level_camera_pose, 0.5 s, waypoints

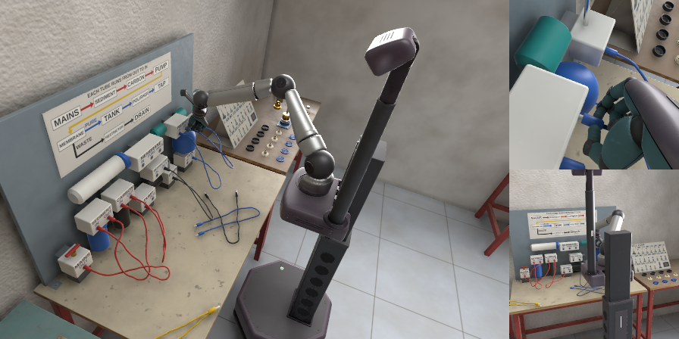R -194 881 1356, -44 88 -16, 37 34 86, 0, tips 18 38 105, 18 60 107, 6 45 62, -10 43 56, -22 42 51. Base. Camera 1161, 9 62 78, 99 -14 0
R451720589456588484537534586000t500500500i500500500m500500500r500500500l500500500 B500500500

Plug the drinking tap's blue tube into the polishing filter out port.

R447719590455588484537534586000t506527477i508470475m500500499 B500501500
